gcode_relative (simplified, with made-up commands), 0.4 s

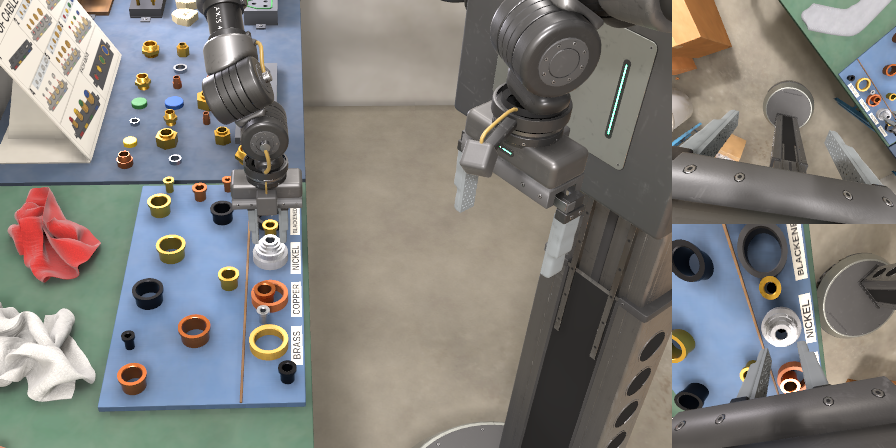R 324 -372 80, 0 1 -100, -83 55 1, 34. L 362 136 465, 0 0 -100, 0 -100 0, 110. Camera 895 547 1020, -47 -60 -65, -80 60 2

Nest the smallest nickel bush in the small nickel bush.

T1 G91 G1 X40.8 Y51.1 Z-6.0
